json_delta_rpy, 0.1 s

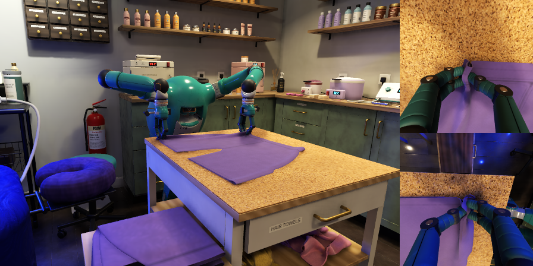R 469 -349 799, 0 0 -100, -100 0 0, 0, tips 0 -8 142, 12 8 144, -12 7 144. L 595 69 800, 1 0 -100, 100 0 1, 2, tips 0 10 143, 12 -10 145, -12 -9 145. Base. Camera 1612 -863 1102, -82 52 -22, 53 85 1

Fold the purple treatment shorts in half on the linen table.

{"right": {"position": {"x": -4.3, "y": 0.7, "z": 4.6}}, "left": {"position": {"x": -3.3, "y": 0.4, "z": 5.2}, "grip": 0.00}}
